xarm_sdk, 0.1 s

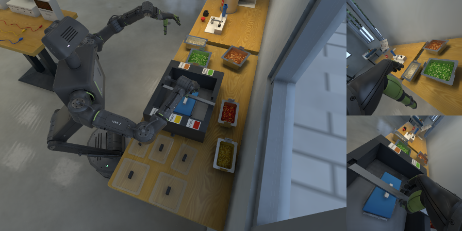R 577 -86 156, -1 -2 -100, 59 81 -2, 14, tips 14 32 124, 23 62 125, 6 62 125, -10 43 56, -22 42 51. L 563 407 257, 27 -2 -96, -88 -42 -24, 96, tips 15 12 123, 21 -106 124, 4 -106 125, -13 -107 122, -28 -104 102. Base. Camera 383 -795 1065, 8 54 -84, 99 -16 -1
right.set_servo_cartesian([577.0, -86.2, 155.6, -178.9, 0.0, 143.8])
right.set_gripper_position(127)
right.move_thumb(13.9, 32.5, 123.7)
right.move_index(22.7, 61.7, 124.9)
right.move_middle(5.6, 61.9, 124.6)
right.move_ring(-10.4, 43.2, 55.7)
right.move_little(-22.2, 42.0, 50.7)
left.set_servo_cartesian([562.8, 406.6, 257.1, -166.0, -7.6, -66.4])
left.set_gripper_position(850)
left.move_thumb(15.1, 12.0, 123.1)
left.move_index(21.1, -105.7, 124.2)
left.move_middle(4.0, -106.2, 125.3)
left.move_ring(-12.6, -106.9, 121.5)
left.move_little(-28.1, -104.4, 102.2)
base.move(0.0, 0.0, 0.0)

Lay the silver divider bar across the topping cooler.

right.set_servo_cartesian([579.7, -46.9, 155.4, -179.3, -0.2, 151.0])
right.set_gripper_position(2)
right.move_thumb(16.2, 56.8, 114.5)
right.move_index(21.3, 49.8, 120.8)
right.move_middle(5.1, 49.6, 119.6)
right.move_ring(-10.7, 42.6, 56.3)
right.move_little(-21.5, 41.5, 51.0)
left.set_servo_cartesian([562.7, 406.7, 257.2, -166.0, -7.6, -66.4])
